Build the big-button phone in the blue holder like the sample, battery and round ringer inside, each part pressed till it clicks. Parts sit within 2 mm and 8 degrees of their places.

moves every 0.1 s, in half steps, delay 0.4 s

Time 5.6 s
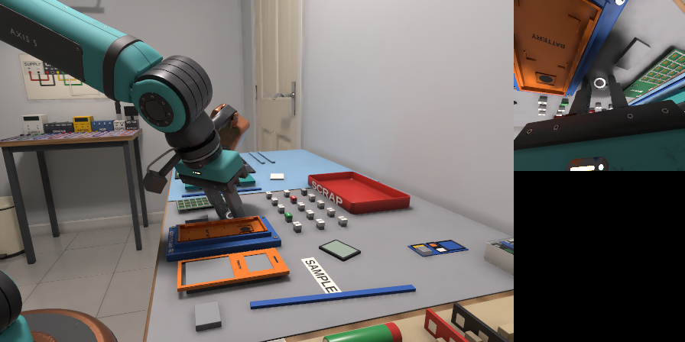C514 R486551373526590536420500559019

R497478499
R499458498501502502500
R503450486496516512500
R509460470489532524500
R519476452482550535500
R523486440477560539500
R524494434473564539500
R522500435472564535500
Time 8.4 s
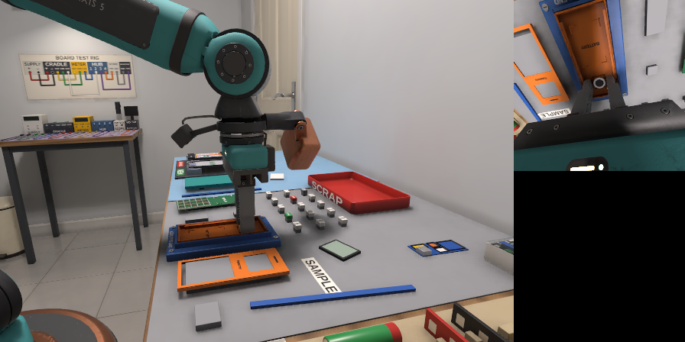C514 R492549355500600500476500597025

R497484499
R497484499
R498490501
hold
R498498501500500500484
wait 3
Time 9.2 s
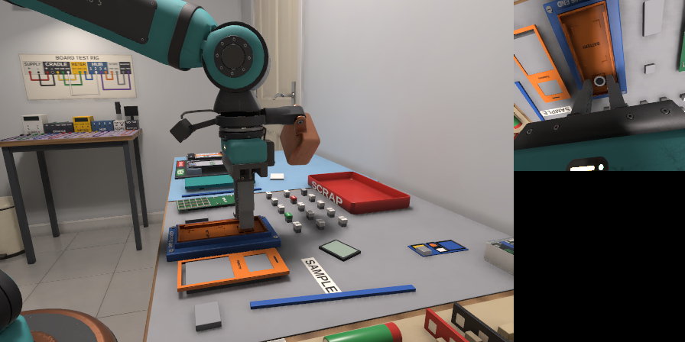C514 R492546355500600500476500597025

hold
R500504500
R500512500
R500524500
R498528501
R498526501
hold
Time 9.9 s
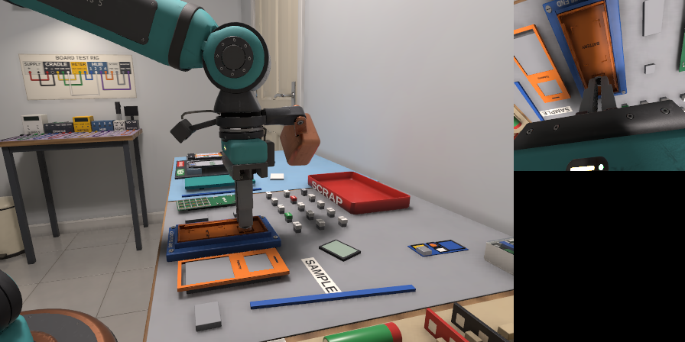C514 R493548355500600500476500597008

hold
R497506499
R498486504
R503466522500504500500
R506450546499506498540
R512448578499508498540
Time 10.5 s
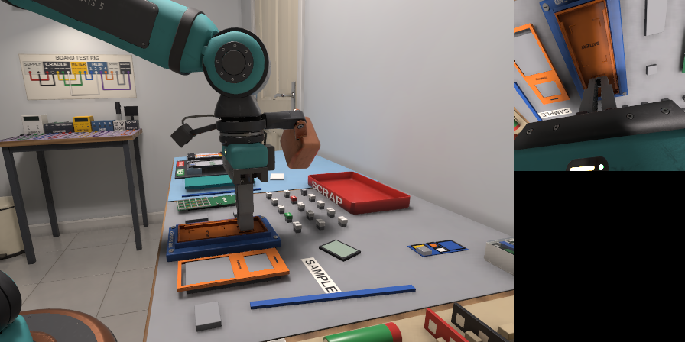C514 R493548355500600500476500597008

R517456599500510500539
R521470613500512500500
R524478618500512500500
R522484619502512499500
R524486621502512499500
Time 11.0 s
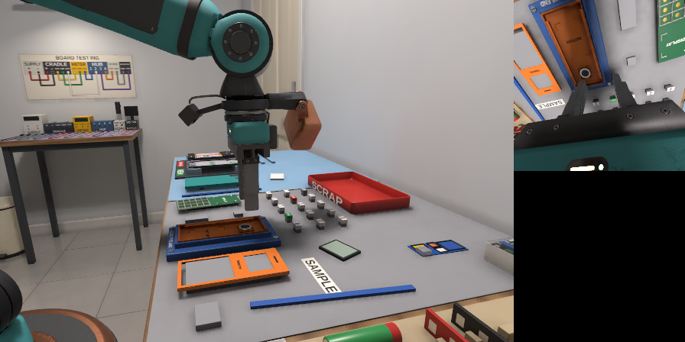C514 R495540367500600500481500598061

R522490619503512501500
R524492621500512500500
R522496619502510499500
R524500621502510499500
R522502619503512501500
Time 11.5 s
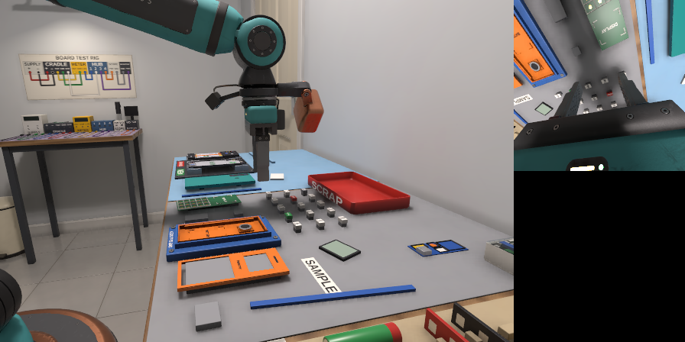C514 R500536393500600499490501600062

R522504619501512502500
R522508619500512500500
R520512616502512499500
R520522604502510499500
R517530585502508499500
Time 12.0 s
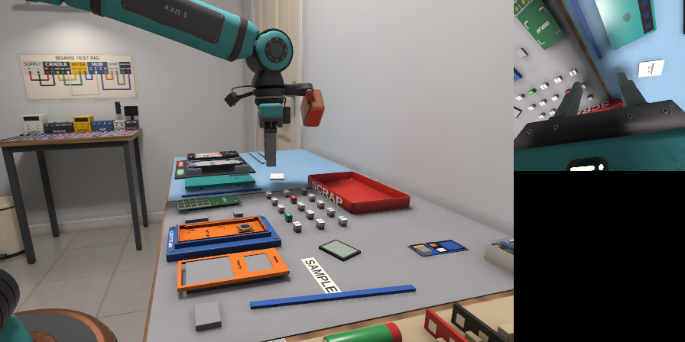C514 R505537420500600499499501600062

R510542553502506499500
R503546522
R499536503
R498520497
hold
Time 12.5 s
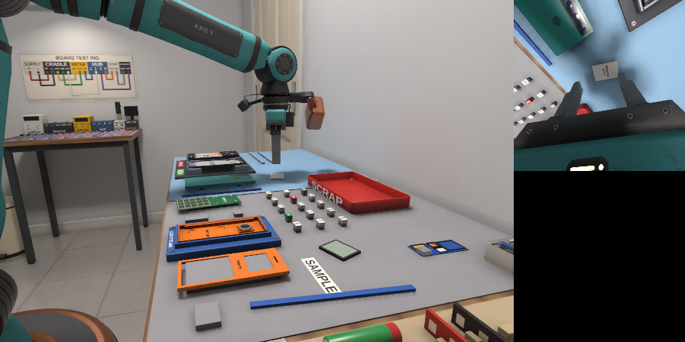C514 R510543442500600499507501600062

R499500498
hold
hold
hold
hold
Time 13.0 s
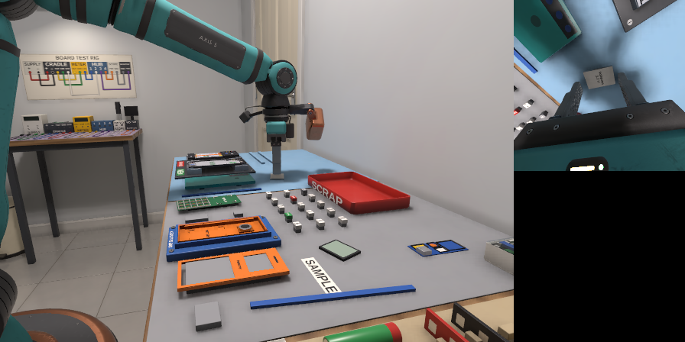C514 R510548443501600500507500600062

R499496496
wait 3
R497508499
R498518501
R498522501
R498518501
hold
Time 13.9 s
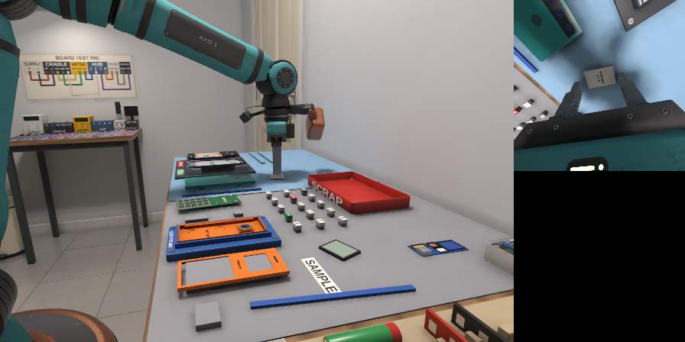C514 R510548442501600500507500600062

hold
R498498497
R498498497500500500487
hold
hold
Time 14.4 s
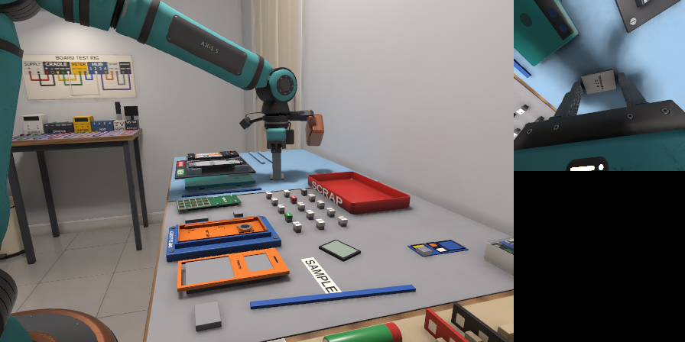C514 R510552443501600500507500600062

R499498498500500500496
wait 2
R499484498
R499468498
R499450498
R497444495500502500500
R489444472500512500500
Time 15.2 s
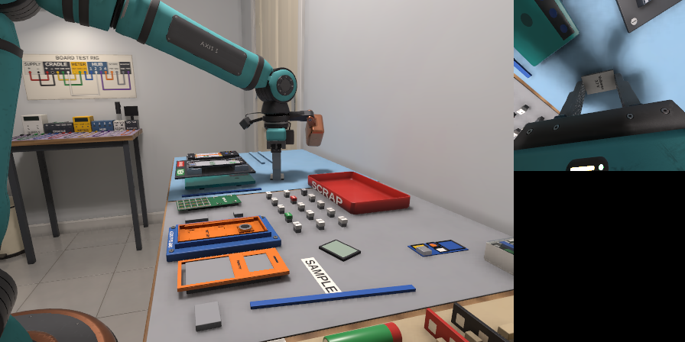C514 R510552443500600500507500600051

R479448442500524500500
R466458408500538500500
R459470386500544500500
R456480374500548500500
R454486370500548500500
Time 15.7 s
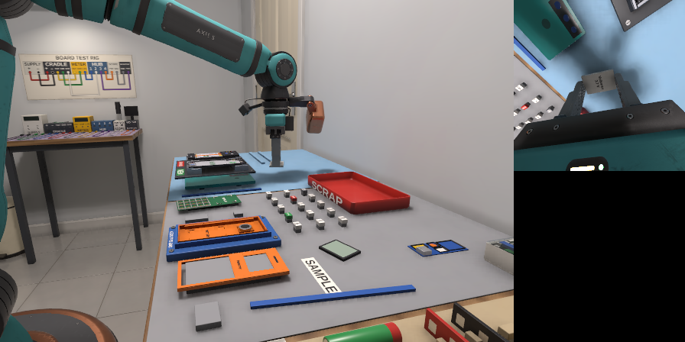C514 R508541439500600500514500599051

R454490370500548500500
R454494370498548501500
R455496369498548501500
R455498369498550501500
R454502370497550499500
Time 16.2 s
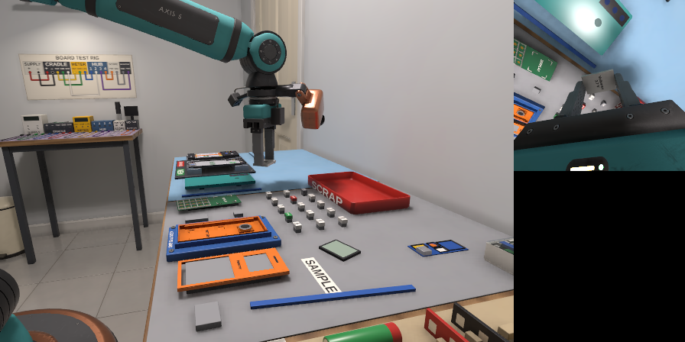C514 R499536412500600501548499588051

R452504371497550499500
R454508370497548499500
R454510370498548501500
R456518374498546501500
R457524382498546501500
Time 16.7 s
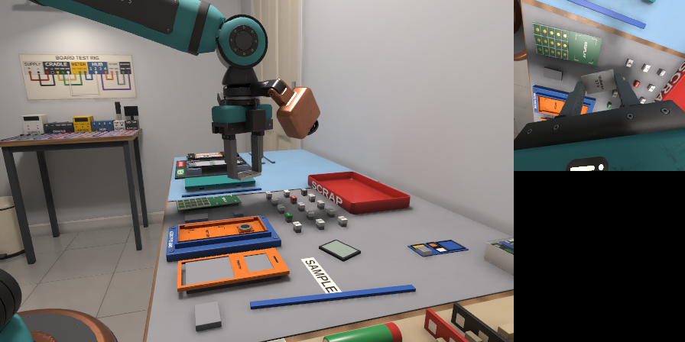C514 R489537383500600501578499563051

R465534406497538499500
R474536431497530499500
R487526461497518499500
hold
hold
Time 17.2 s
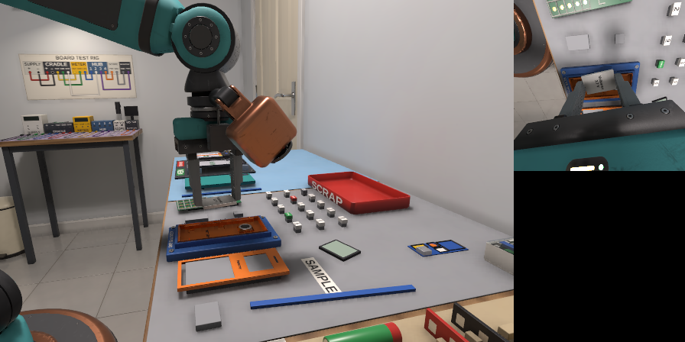C514 R480541356500600501595500531051

hold
hold
R498498501
hold
R498498504
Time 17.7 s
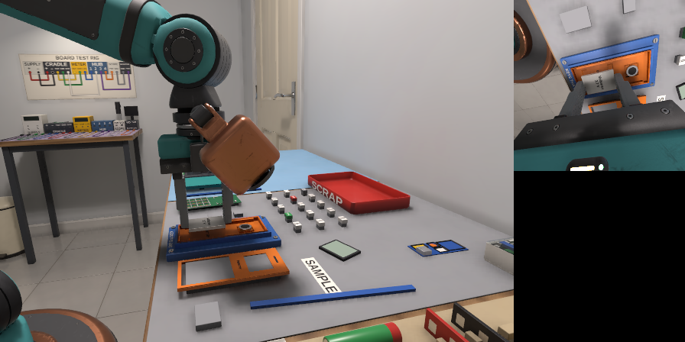C514 R478545351500600500597500524051

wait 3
R499508498
R499518498
R499520498
R498514501
R498506501
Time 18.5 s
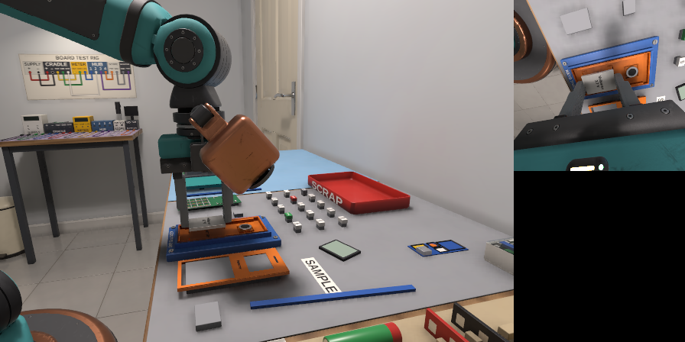C514 R478545352500600500597500524051

R498502501500500500510
R497500499500500500505
hold
hold
hold
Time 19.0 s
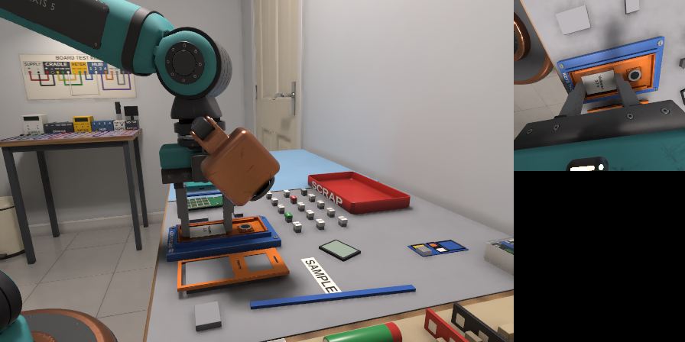C514 R478548352500600500597500524053

hold
R500490500
R500482500
hold
R498490501
R498496501
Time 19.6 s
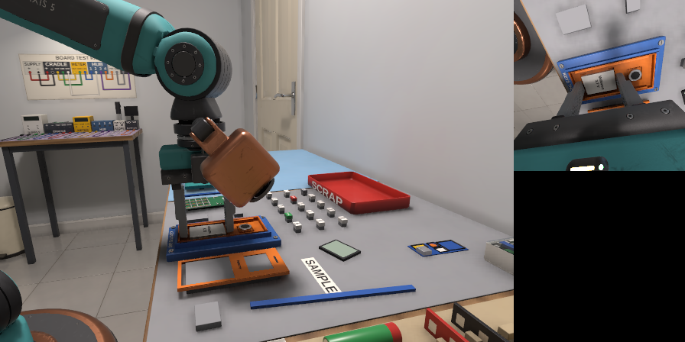C514 R478548351500600500597500524056

R498496501500500500462
hold
hold
hold
R498500501
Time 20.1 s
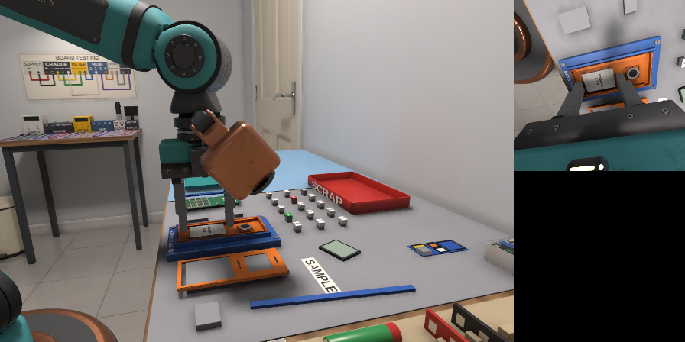C514 R478547352500600500597500524043

R498506501
R498514501
R497522499
R497526499
R497526499
